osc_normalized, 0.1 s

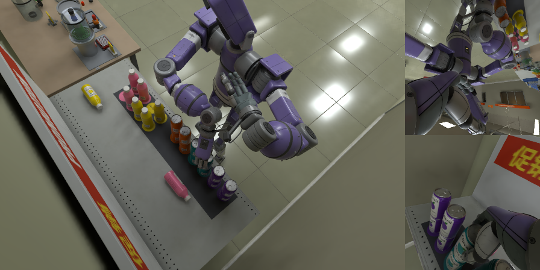R 383 259 181, -6 14 -99, 89 45 1, 50, tips 16 13 124, 21 78 125, 4 79 126, -13 70 121. L 288 182 606, -13 -93 35, 59 21 78, 77, tips 15 -1 125, 21 -92 125, 4 -93 126, -12 -93 122. Base. Camera 691 473 1214, -32 -28 -90, -76 65 7

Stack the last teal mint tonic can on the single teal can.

[-0.001, 0.001, -0.006, 0.000, 0.000, 0.000, 0.25, 0.000, 0.000, 0.000, 0.000, 0.000, 0.000, 0.000, 0.000, 0.000, 0.000, 0.000, 0.000, 0.000, 0.000, 0.000, 0.000, 0.000, 0.000, -0.60, 0.000, 0.000, 0.000, 0.000, 0.000, 0.000, 0.000, 0.000, 0.000, 0.000, 0.000, 0.000, 0.000, 0.000, 0.000]
